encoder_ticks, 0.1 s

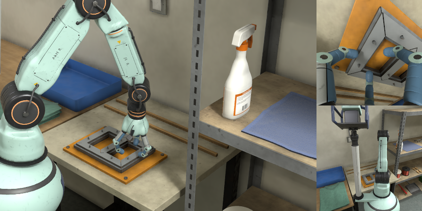R joints 5 23 130 18 23 -135, 333 -2 55, -4 11 -99, -39 91 12, 60, tips 0 -33 138, 34 20 140, -35 21 140. Torso joints 273. Base. Camera -284 -1431 1059, 39 79 -47, 90 -44 1
2102,2307,3531,2254,2309,512,60,0,-33,138,34,20,140,-35,21,140,273,0,0,2048

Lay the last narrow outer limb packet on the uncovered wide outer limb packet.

2108,2238,3538,2228,2367,537,112,0,-64,146,59,34,146,-59,35,146,273,0,0,2048
